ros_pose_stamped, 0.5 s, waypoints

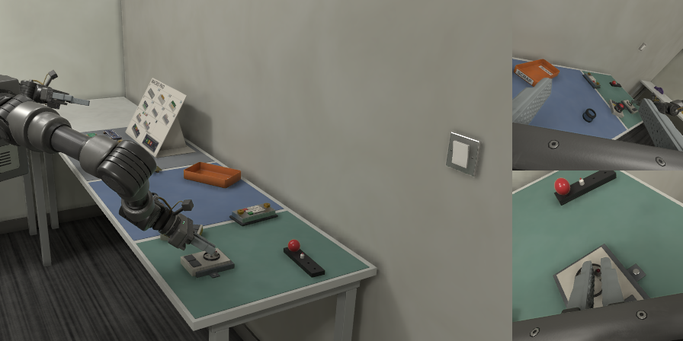R 393 -617 59, 57 -59 -58, -72 -69 0, 10. L 570 195 317, 38 -92 -7, -86 -38 35, 110. Base. Camera -680 -1577 826, 75 56 -35, 61 -79 3
right_pose: {position: {x: 0.3926, y: -0.6173, z: 0.0590}, orientation: {x: 0.816, y: -0.348, z: 0.424, w: 0.180}}
right_gripper: {position: 0.0103}
left_pose: {position: {x: 0.5704, y: 0.1953, z: 0.3165}, orientation: {x: 0.671, y: -0.292, z: 0.490, w: 0.474}}
left_gripper: {position: 0.1100}
base: {forward: 0.0000, left: 0.0000, turn_left: 0.000}

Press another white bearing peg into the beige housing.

right_pose: {position: {x: 0.3928, y: -0.6168, z: 0.0491}, orientation: {x: 0.816, y: -0.350, z: 0.422, w: 0.180}}
right_gripper: {position: 0.0053}
left_pose: {position: {x: 0.5702, y: 0.1957, z: 0.3165}, orientation: {x: 0.670, y: -0.292, z: 0.490, w: 0.475}}
base: {forward: -0.0003, left: 0.0000, turn_left: 0.000}
